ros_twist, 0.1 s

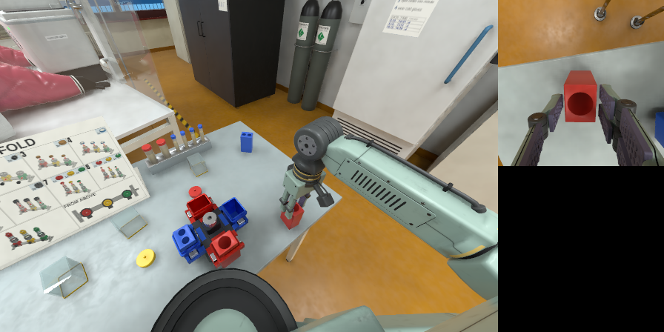R 459 -232 96, 0 0 -100, -19 98 0, 45. Base. Head -17 46. Camera 233 -24 550, 67 -20 -72, -29 -96 0

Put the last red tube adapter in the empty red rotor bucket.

twist: {linear: {x: 0.000, y: 0.000, z: 0.000}, angular: {x: 0.00, y: 0.00, z: 0.00}}
gripper: {position: 0.006}
cmd_vel: {linear: {x: 0.000, y: 0.000}, angular: {z: 0.00}}
head: {pan: 0.00, tilt: 0.00}
